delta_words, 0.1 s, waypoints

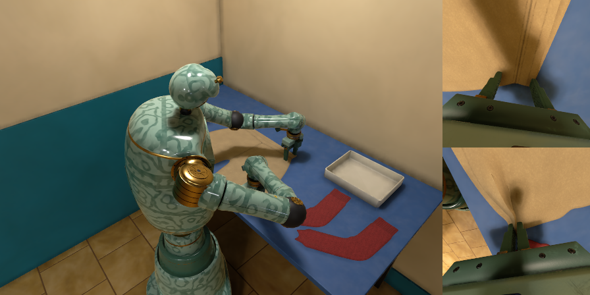R 106 964 871, -1 100 0, 77 1 64, 6. L 320 958 1176, -1 100 0, 77 1 64, 60. Base. Camera 1778, -2 61 80, 100 4 0

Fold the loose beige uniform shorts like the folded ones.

R right 1 down 2 away 1 tipaway 0 open 1 L right 1 down 1 tipaway 0
